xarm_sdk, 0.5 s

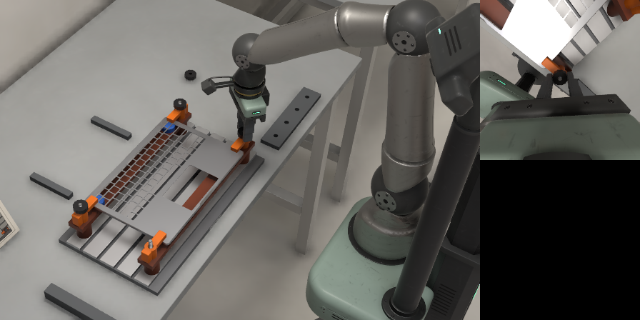R 403 9 101, 0 0 -100, 76 -65 0, 29. Base. Camera -190 1128 1349, 32 -60 -73, -85 -52 5
arm.set_servo_cartesian([403.3, 8.5, 101.0, 179.8, 0.0, 49.5])
arm.set_gripper_position(220)
base.move(0.0, 0.0, 0.0)

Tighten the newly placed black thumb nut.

arm.set_servo_cartesian([404.7, 9.0, 100.9, 180.2, -0.1, -17.5])
arm.set_gripper_position(174)
base.move(0.0, -0.1, 0.0)
